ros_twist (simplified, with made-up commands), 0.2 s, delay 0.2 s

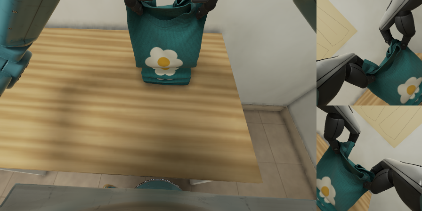R 517 -71 1098, 36 7 -93, 91 18 37, 3, tips 16 39 124, 22 57 126, 3 56 126. L 518 62 1100, 37 -7 -93, -91 19 -38, 3, tips 17 -41 123, 21 -58 126, 4 -58 125. Base. Camera 168 3 1267, 51 2 -86, 5 -100 0

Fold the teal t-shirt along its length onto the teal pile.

right_twist: {linear: {x: 0.000, y: 0.000, z: 0.000}, angular: {x: 0.00, y: 0.00, z: 0.00}}
right_gripper: {position: 0.000}
right_thumb: {thumb_x: 0.000, thumb_y: 0.000, thumb_z: 0.000}
right_index: {index_x: 0.000, index_y: 0.000, index_z: 0.000}
right_middle: {middle_x: 0.000, middle_y: 0.000, middle_z: 0.000}
left_twist: {linear: {x: 0.000, y: 0.000, z: 0.000}, angular: {x: 0.00, y: 0.00, z: 0.00}}
left_gripper: {position: 0.000}
left_thumb: {thumb_x: 0.000, thumb_y: 0.000, thumb_z: 0.000}
left_index: {index_x: 0.000, index_y: 0.000, index_z: 0.000}
left_middle: {middle_x: 0.000, middle_y: 0.000, middle_z: 0.000}
cmd_vel: {linear: {x: 0.000, y: 0.000}, angular: {z: 0.00}}
